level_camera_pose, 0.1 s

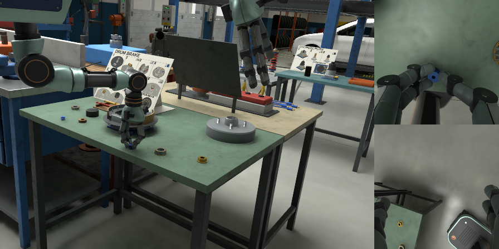R 160 85 682, 43 90 9, -31 25 -92, 126, tips 0 -75 146, 12 74 147, -12 74 147. L -161 470 1161, 0 100 0, 85 0 -52, 5, tips 0 10 145, 12 -11 146, -12 -12 146. Base. Camera 490, 3 31 95, 100 -8 0
R540521420543590509469525408126t500500500i500500500m500500500 L460617540500600500585500448005t500500500i500500500m500500500 B500500500

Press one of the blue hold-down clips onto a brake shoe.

L460617540500600500585500448000t500485493i500512495m500510496
